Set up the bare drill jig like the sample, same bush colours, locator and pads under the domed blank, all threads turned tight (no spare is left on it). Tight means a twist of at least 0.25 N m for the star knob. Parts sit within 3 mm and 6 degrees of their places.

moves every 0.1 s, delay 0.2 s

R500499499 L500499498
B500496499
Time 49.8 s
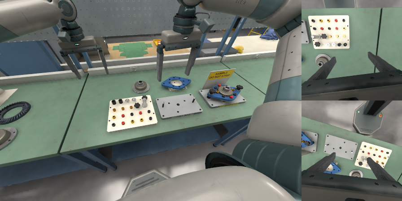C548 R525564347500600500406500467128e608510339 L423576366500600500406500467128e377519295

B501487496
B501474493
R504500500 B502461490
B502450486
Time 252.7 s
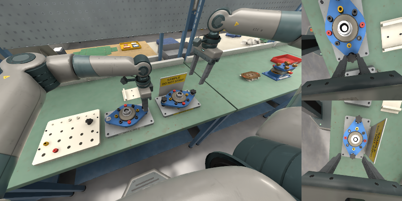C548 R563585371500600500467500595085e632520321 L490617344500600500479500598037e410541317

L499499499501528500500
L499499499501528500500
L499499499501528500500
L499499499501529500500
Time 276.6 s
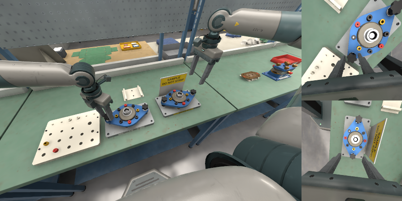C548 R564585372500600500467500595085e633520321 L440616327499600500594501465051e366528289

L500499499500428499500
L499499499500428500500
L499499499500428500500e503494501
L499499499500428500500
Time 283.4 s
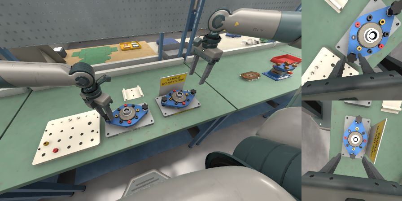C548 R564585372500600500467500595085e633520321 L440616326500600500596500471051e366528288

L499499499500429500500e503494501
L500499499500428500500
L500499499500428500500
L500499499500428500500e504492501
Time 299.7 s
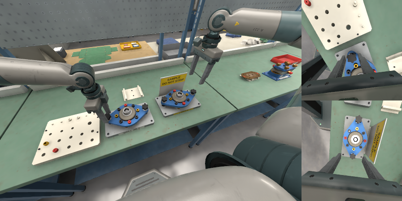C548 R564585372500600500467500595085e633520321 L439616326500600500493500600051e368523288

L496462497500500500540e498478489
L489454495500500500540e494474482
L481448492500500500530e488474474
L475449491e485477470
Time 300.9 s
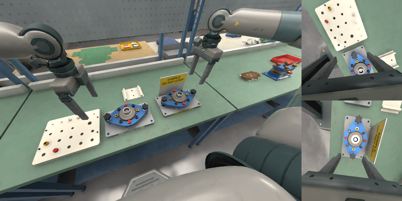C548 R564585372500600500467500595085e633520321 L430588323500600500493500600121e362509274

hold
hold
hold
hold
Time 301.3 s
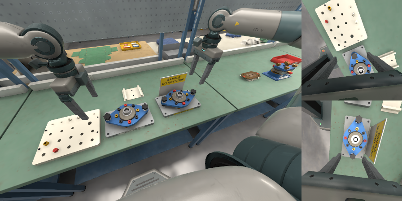C548 R564584372500600500467500595085e633520322 L430588323500600500493500600121e362509274

hold
hold
hold
hold
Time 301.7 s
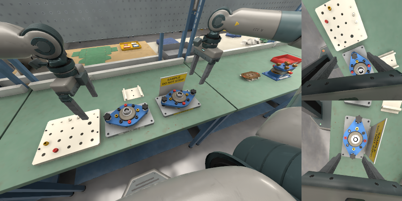C548 R564585372500600500467500595085e633520322 L430588323500600500493500600121e362509274

done
